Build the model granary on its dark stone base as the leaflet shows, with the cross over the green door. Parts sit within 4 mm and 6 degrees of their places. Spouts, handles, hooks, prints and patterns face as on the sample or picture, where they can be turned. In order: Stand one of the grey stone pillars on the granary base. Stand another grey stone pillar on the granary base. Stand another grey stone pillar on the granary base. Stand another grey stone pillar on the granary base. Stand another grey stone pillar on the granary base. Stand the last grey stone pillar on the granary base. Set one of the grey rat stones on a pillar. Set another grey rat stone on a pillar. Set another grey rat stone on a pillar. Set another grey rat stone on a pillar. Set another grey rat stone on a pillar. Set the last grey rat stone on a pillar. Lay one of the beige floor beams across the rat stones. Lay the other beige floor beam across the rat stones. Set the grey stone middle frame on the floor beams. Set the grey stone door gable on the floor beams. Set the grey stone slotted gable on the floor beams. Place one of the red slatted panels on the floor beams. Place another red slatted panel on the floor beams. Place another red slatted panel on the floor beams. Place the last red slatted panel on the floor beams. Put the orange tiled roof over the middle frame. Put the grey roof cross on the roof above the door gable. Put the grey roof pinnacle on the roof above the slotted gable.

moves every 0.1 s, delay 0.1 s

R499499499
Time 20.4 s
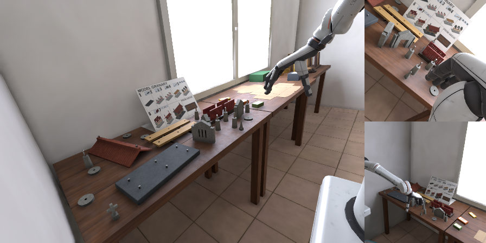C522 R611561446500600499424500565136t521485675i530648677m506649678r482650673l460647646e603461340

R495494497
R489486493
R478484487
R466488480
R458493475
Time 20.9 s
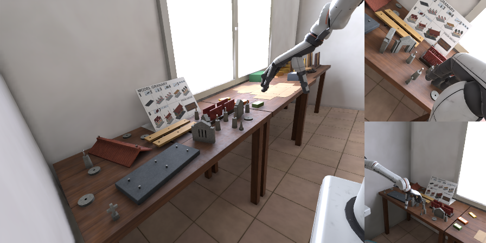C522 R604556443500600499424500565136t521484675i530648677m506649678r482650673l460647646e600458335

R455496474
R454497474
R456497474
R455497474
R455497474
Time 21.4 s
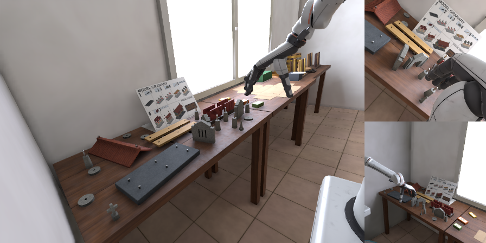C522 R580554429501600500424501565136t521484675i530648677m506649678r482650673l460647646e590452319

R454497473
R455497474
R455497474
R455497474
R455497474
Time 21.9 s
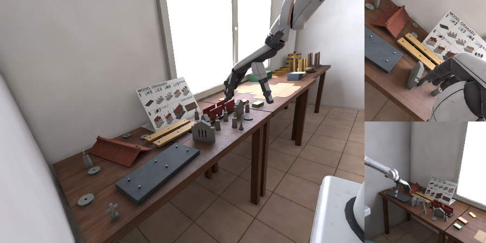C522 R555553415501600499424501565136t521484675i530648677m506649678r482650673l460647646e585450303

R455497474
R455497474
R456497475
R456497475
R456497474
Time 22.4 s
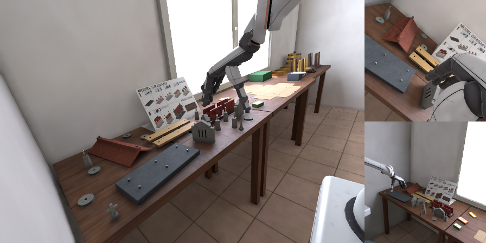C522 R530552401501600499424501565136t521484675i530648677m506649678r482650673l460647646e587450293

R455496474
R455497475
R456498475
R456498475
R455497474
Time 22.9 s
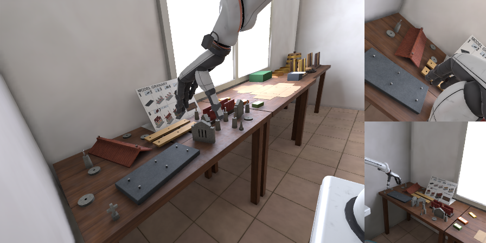C522 R505551388501600500424501565136t521484675i530648677m506649678r482650673l460647646e590450292

R454497474
R456497474
R455497474
R456497475
R455498474
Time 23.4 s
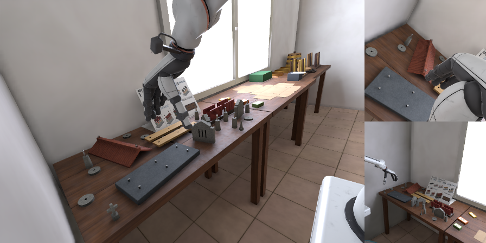C522 R480549374502600500424501565136t521484675i530648677m506649678r482650673l460647646e587449298

R456498474
R457499475
R463503479
R474509485
R486509491
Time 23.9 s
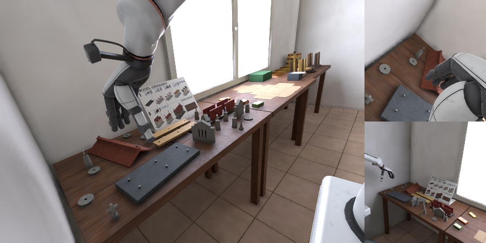C522 R457550361502600500424501565136t521484675i530648677m506649678r482650673l460647646e575450304

R496504497
hold
hold
hold
hold
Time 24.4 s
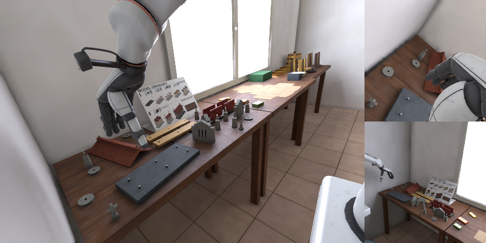C522 R454552359501600500424501565136t521484675i530648677m506649678r482650673l460647646e572451305

hold
R502498501
hold
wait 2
B502498500
B507493500
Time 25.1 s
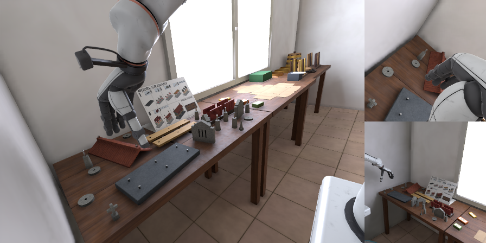C522 R454552360501600500424501565136t521484675i530648677m506649678r482650673l460647646e572451305

B515487500
B522480500
B529474500
B534469500
B540464500
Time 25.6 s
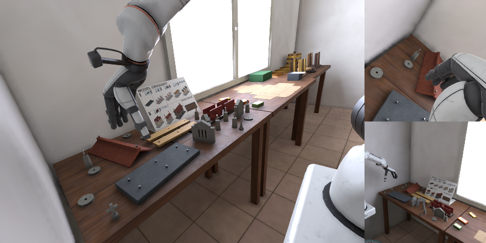C522 R453552374500600500424500565136t521484675i530648677m506649678r482650673l460647646e571451317

B544460500
B547457500
B549455500
B549455499
B549456499
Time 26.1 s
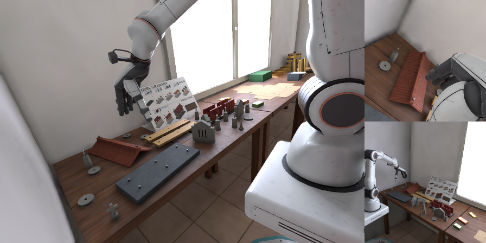C522 R448552409501600500424501565136t521484675i530648677m506649678r482650673l460647646e566451350

B549456500
B546458500
B543461500
B538465500
B532471500
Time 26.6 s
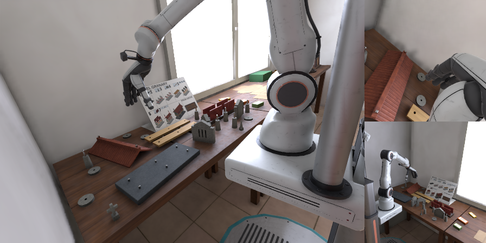C522 R444552443501600499424501565136t521484675i530648677m506649678r482650673l460647646e562451385

B527476500
B520482500
B514487500
hold
hold
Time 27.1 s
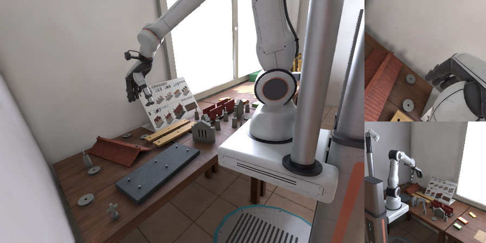C522 R442552459501600499424501565136t521484675i530648677m506649678r482650673l460647646e560451403

hold
hold
hold
hold
hold
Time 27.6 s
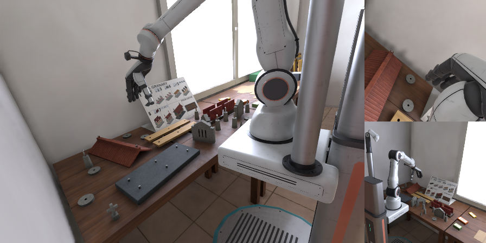C522 R442552458501600500424501565136t521484675i530648677m506649678r482650673l460647646e560451403

hold
R501502500
R501508500e500508500
R501515500e501517500
R502520500e501522500
R501523500e499521500
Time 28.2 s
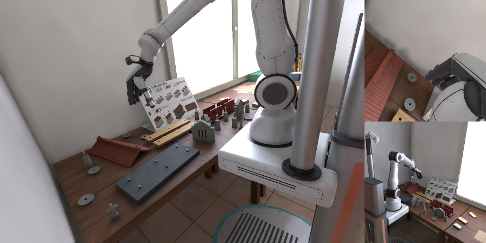C522 R442557458501600500424501565136t521484675i530648677m506649678r482650673l460647646e559454403

R501524500e498520501
R501522500e499520500
R501518500e501520500
R502518500e501520500
R501518500e501520500
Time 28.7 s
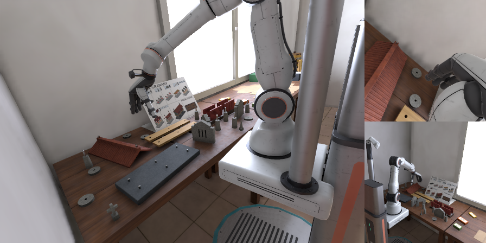C522 R442569458501600500424501565136t521484675i530648677m506649678r482650673l460647646e559466403

R501519500e500520500
R501520500e500520500
R501519500e500520500
R501518500e500520500
R501517500e501520500
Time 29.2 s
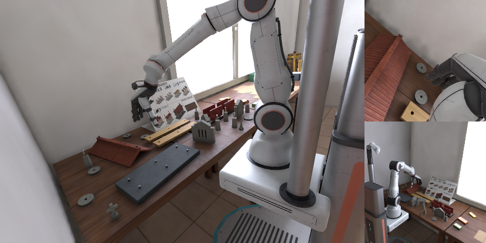C522 R442581458501600500424501565136t521484675i530648677m506649678r482650673l460647646e559477403

R501514500e502520499
R501506500e502512499
hold
hold
hold
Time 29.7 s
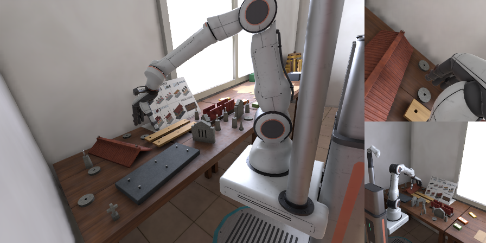C522 R442585458500600500424501565136t521484675i530648677m506649678r482650673l460647646e560484403

hold
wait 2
Ri501500500m501500500r500485502l500497502
Ri503500500m502500500r501441491l502469509
Ri503500500m503500500r502417458l509424494
Rr503431425l510414454
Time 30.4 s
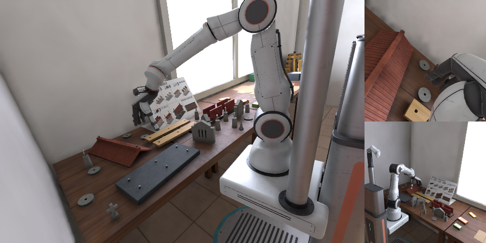C522 R442585458501600500424501565136t521485675i531648677m507649678r482625674l461638650e559484403

Rr502469435l506446436
Ri501500500l501487452
Rr501500492l499502479
Ri500498501r501500497l501502491
R498497498t500506501i500491501m500494500
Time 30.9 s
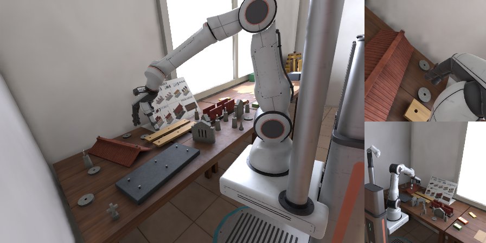C522 R442585458501600500424501565136t521484675i534648677m509649678r485557596l469555589e559484403

R493492496t500511502i500486501m500488500l501500498
R489490493t500512501i500488500m500488500
R486491491t500513500i500490499m500488500
R481493489t500510500i500489500m500488500
R477497487500500501500t500511500i500488500m500488500
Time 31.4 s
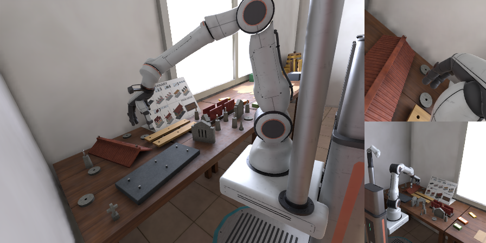C522 R437582455501600500424501565113t522499677i533631678m509635678r486557594l470555585e557485403

R474499486t500512500i500487500m500488500
R474500485t500510500i500488500m500488500
R474500485501500501500t500510500i500488500m500488500
R474501485t500509500i500488500m500488500
R474501485t500510500i500495500m500488500
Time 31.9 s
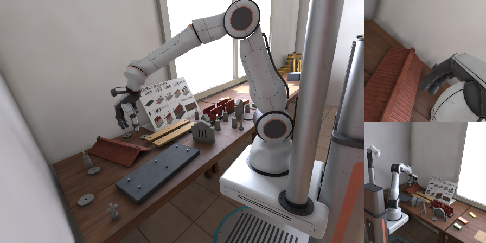C522 R423582448500600500424500565077t522515677i533612678m509615678r486557594l470555585e547487404

R474500485t500510500i500495500m500495500
R474500485500500502500t500509500i500497500m500495500
R475501485t500503499i500495499m500497499r500500499l501500499
R474500485t501514497i499490498m500489497r500501497l501501497
R474500485t499500500i501500500m501500500r499500500l501500500
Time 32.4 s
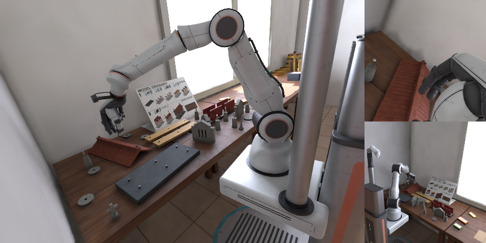C522 R407583440499600501424499565052t522529677i533602678m509603678r486557594l470555585e535492404

R474500485501500502500t500509499i500498500m500497500r500500499l500500499
R474500485t499495501i501505501m500504501r500500502l500500502
R474500485m500502501l500500501
R474501486
R474501485
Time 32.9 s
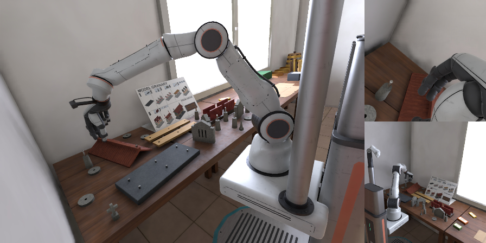C522 R392583431498600502424498566047t521532676i534601678m509601677r486557593l470556584e523499402

R475501486500500502500
R478503487
R482505490
R485506491
R488507493
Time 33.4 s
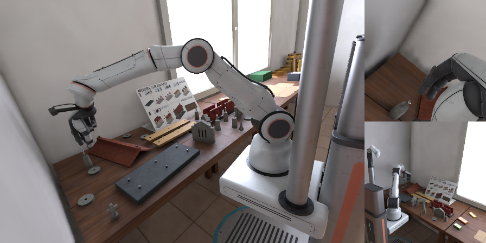C522 R378586424498600502425497566050t521531676i534602678m509602678r486557594l470556585e511508400

R493505495
R498502498
R501499500
R501498501
Rm500499500
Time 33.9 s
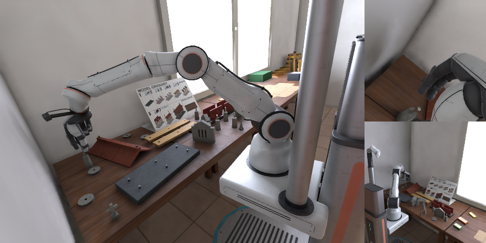C522 R374588422497600502425496565050t521531676i534602678m509602678r486557594l470556585e507512399

R501504501t500505500i500496500m500495500
R501512501
R501520501501500500500i500496500m500495500
R501524500t500503500i500496500m500495500
R501525500t500503500i500496500m500495500
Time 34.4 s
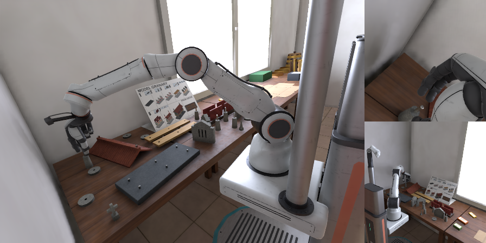C522 R374593422497600503424496565041t521535676i534598678m509597678r486557594l470556585e507513400

R501523500i500496500m500495500
R501517500500500501500t500503500i500496500m500495500
R502512500t500503500i500496500m500495500
R501507500t500503500i500496500m500495500
R501502500t500504500i500496500m500495500
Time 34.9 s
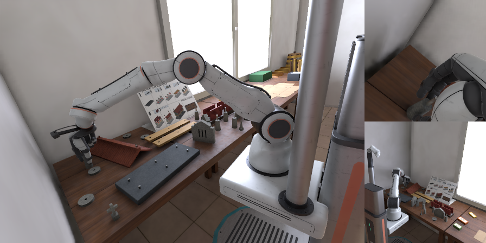C522 R374605422497600503424496565030t521539676i534592678m509589678r486557594l470556585e505515400

Rt500504500i500495500m500495500
Rt500499500i500495500m500494500
Ri500495500m500499499
Ri500495500
Ri500495500
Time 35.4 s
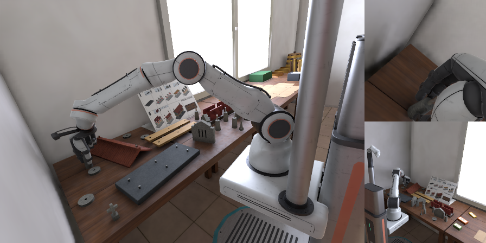C522 R374606422497600503424496565023t521540677i534584678m509583679r486557594l470556585e505515400

Rt500503500i499500500m500499500
Rt501511498i499498499m500495499r500500498l500500498
Rt501514497i499496498m500494498r500500496l501500496
Rt501513497i499494498m499494498r500500496l501501496
Rt501515496i498492497m499492497r500500496l501501496
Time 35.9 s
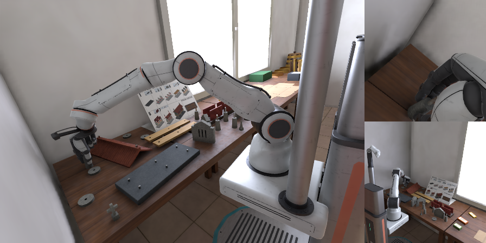C522 R374606422497600503424496565020t521542676i534583678m509583678r486557592l470556583e505515400

Rt501516496r500500496l501501496
Rt501518496i498491497m500492497r500500496
Rr500501496l500501497
Rr499501496l500501497
hold
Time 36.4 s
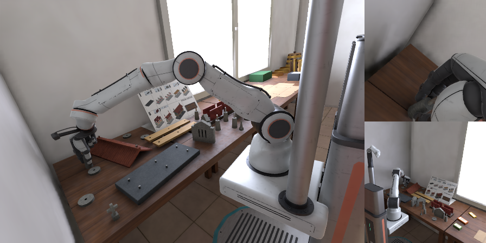C522 R374606422497600503424496565018t521543677i534583678m509582678r486557585l470557577e505515400

Rt501517495m500491496r499501497l500501497
R501494500
R502486500
R512479498500501500500t501518495i498490497r500502498l500501499
R527478494500502500500t501517495m499491496
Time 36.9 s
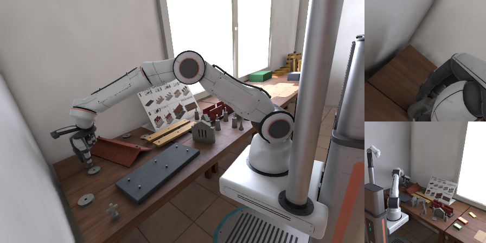C522 R374604422497600503424496565018t521543677i534583678m509582678r486558581l469559573e505515399

R539482491500504500500t501518495r500502499
R547488489500507500500t501521494i498489496m499489495r500502499
R550494488500508500500t501523493i498488496m499488495
R551496488500509499500t502524492i498487495
R551495487500509498500
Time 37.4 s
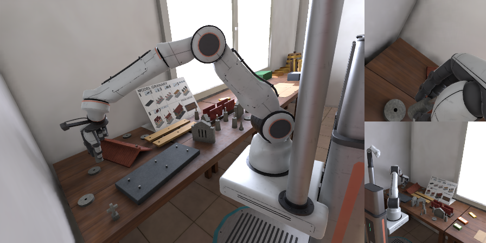C522 R394596417495600503431494572018t521543677i534582678m508582678r486561579l469560572e522499396

R551495488500509498500m500488494
R550495488500508498500
R550496488499508498500
R550496488499508498500
R551496488500509498500
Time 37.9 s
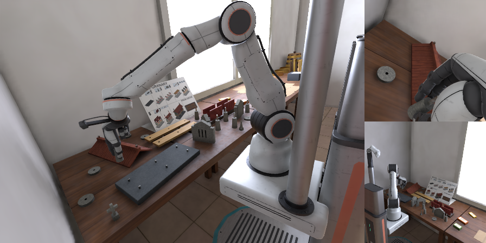C522 R421594410496600504443494582017t521543676i534581678m509581678r486561579l469560572e541489394

R550495488500509498500
R550496488500509498500
R550496488500508498500
R550496488499508498500
R549497489499508498500
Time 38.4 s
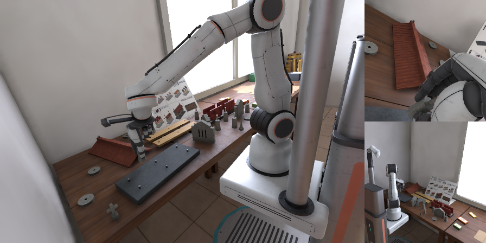C522 R448592404496600505457494590017t521543676i534581678m509581678r486561579l469560572e560484394

R548499489500507498500
R538504491500505498500
R524511495
R512511498
hold
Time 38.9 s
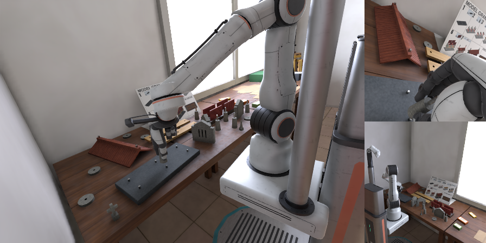C522 R470593398497600505467494594017t521543676i534581678m509581678r486561579l469560572e573483397

R501500500
hold
hold
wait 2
R500500500
hold
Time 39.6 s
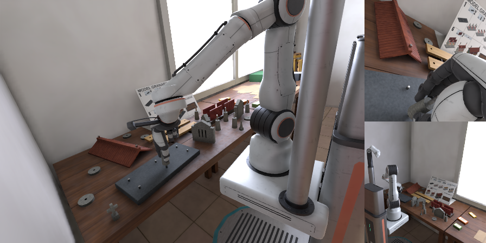C522 R471595398499600505467495594017t521543676i534581678m509581678r486561579l469560572e573483397

hold
hold
R501500501
R501503501
R501505501
R501505500
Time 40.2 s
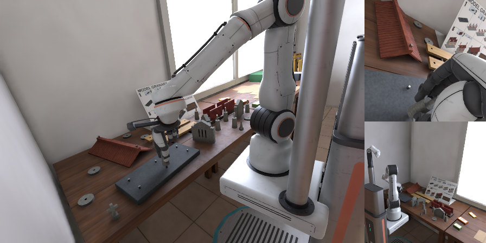C522 R470595398499600505467495594017t521543676i534581678m509581678r486561579l469560572e572483397

R501504500
R501503500
R500503501
R500504501
R501504501
